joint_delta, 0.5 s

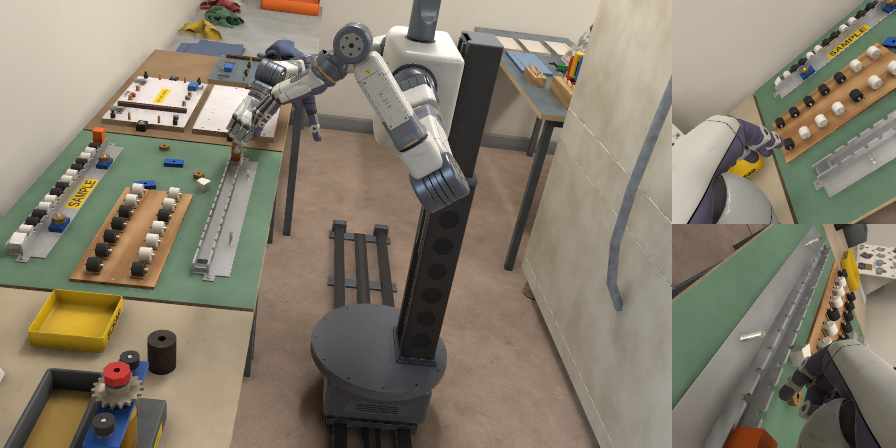R joints 62 30 -70 113 57 -61 -21, 499 27 60, 43 0 -90, -1 100 -1, 26, tips 5 18 123, 15 74 126, 6 44 74, -10 40 66, -21 39 59. L joints -29 76 79 112 89 -103 9, 348 516 312, 0 0 -100, -100 0 0, 96, tips 15 12 123, 21 -106 124, 4 -106 125, -13 -107 122, -28 -104 102. Torso joints 674. Base. Camera 305 1784 813, -5 -88 -48, -99 -1 12

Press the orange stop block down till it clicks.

R500503503492517504491497t523503502i500500500m500500499r500500500l500500500 L500504499497501501501500 T499
